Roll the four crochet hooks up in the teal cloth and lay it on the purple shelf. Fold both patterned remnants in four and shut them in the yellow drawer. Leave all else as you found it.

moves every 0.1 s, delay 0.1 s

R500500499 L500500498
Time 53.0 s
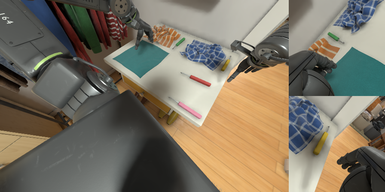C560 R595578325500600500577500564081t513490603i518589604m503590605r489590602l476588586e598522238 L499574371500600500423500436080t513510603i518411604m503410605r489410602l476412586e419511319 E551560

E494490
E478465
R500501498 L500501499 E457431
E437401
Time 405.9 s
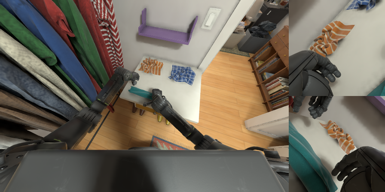C558 R519649348500596527501473596030t513518605i518561605m503561605r490561602l477563592e579624262 L485645377502600505454505412042t513488605i517433605m503433605r490433602l477431592e442610289 E500557

R503498499500499500500 L506501495497499501500t500489500i500511500m500511500r500511500l500510500
R504495499499498500500 L510500492495499502500t500495499i500502500m500501500r500505500l500505500
R505492500498497501500 L513500491494498503500t500499500i500501500m500501500l500500499e494496504
R506491500498497501500 L514501490493498504500t500497500i500504500m500504500r500503500l500503500e494494506
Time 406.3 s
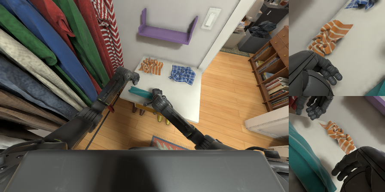C558 R519648348500596527500473596030t513518605i518561605m503561605r490561602l477563592e579624262 L486645376501600502455502411027t513480605i517441605m503440605r490441602l477439592e444610290 E500557

R507491500498496500500 L513501490493498504500t500497500i500504500m500503500e493493506
R510493502499493500500 L511501492494499503500t500499500i500502500r500502500l500502500e492493505
R514495503501488500500 L509502494495499502500t500499500i500501500m500501500r500501500l500502500e491494504
R519498505502485501500 L507503496496499502500t500495499i500503500m500502500l500501500e490494504
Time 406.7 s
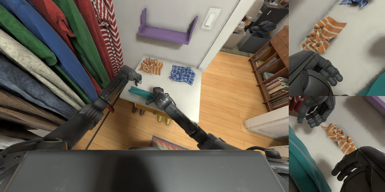C558 R521645349498597525495475597030t513518605i518561605m503561605r490561602l477563592e582622264 L490645373497600494457494410024t513479604i517443605m503441605r490444602l477441592e445608293 E500557

R521499506503483501500 L507502496496500502500t500498500i500502500e490495504
R522499506503482501500 L507502496497500502500t500497500i500502500e489495504
R522499506503481501500 L507502496497500501500t500501500i501500500m500501500e489495503
R522499506503481501500 L507503496497500501500t500501500e490494503
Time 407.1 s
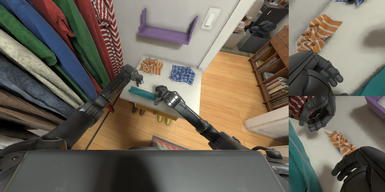C558 R527644351493596527477472593030t513518605i518561605m503561605r490561602l477563592e594617265 L492645372495599490457488410019t513476604i517445605m503443605r490444602l477442592e445606295 E500557

R522500506504482502500 L507503496496500502500i500499500e491494504
R522502506504482503500 L507502497e491494504
R521504507504482504500 L507502496497499502500e491494504
R520505507504482504500 L507502497497499501500e491494503
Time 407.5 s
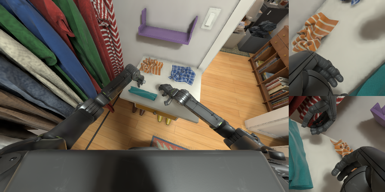C558 R534644354484594528455467583030t513518605i518561605m503561605r490561602l477563592e609605268 L494646370493599485458484411020t513477604i518444605m503444605r490444602l477442592e445603298 E500557

R519506507505482504500 L507503496496499501500e491494504
R519506507505482505500 L507503496496500501500e491494504
R518506509505483505500e512449543 L506502497497500502500e491494504
R513506509504486505500e504441552 L506502497497500502500e491495502
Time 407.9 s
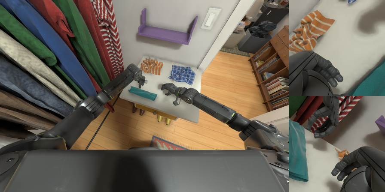C558 R539645356474592529441461571030t513518605i518561605m503561605r490561602l477563592e615595272 L496646369492598482459480411020t513477604i518444605m503444605r490444602l477442592e445601299 E500557

R518504510503490503500e496438553 Le491497501
R520503509503493501500e489449544 L504502498498500501500
R521503506502493500500e487465532 L503502498
R517503504502492501500 L504502497498500501500e489497501
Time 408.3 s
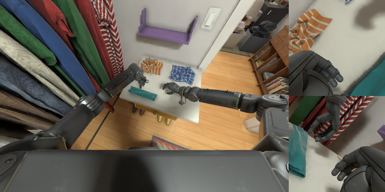C558 R543646358466589530434455560030t513518605i518561605m503561605r490561602l477563592e616573288 L497647368490597479459477412020t513477604i518444605m503444605r490444602l477442592e446599301 E500557

R514504503501491501500 L504501497e488496502
R510503502501493501500 L504501498e488496501
hold
hold
